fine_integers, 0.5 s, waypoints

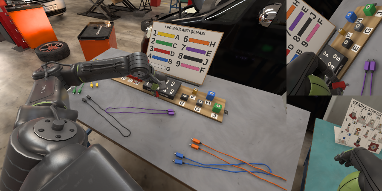R 495 -393 1036, 4 17 -98, 98 -17 1, 96, tips 15 -12 123, 21 106 124, 4 106 125, -13 107 122, -28 104 102. L 456 299 950, 3 9 -100, -99 16 -1, 2, tips 15 -33 124, 16 -56 125, 7 -45 62, -10 -43 56, -22 -42 51. Base. Head 42 45. Camera 82 54 1377, 53 47 -71, 66 -75 0
49472,-39324,103610,-23175,-19433,-2121,9600,1504,-1207,12306,2109,10568,12423,396,10636,12531,-1254,10675,12161,-2816,10441,10220,45557,29914,94954,-19909,23271,773,216,1547,-3328,12437,1607,-5579,12547,651,-4511,6209,-1008,-4308,5595,-2166,-4165,5093,0,0,0,7261,7902

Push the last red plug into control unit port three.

49394,-39335,103639,-23166,-19429,-2130,9600,1492,-1200,12307,2112,10562,12425,393,10631,12533,-1256,10666,12164,-2816,10434,10224,52699,30524,95507,-20559,19288,4100,0,1948,-6425,11035,2201,-2589,10949,649,-4514,6203,-1059,-4360,5600,-2121,-4165,5085,-3,0,0,7233,7902
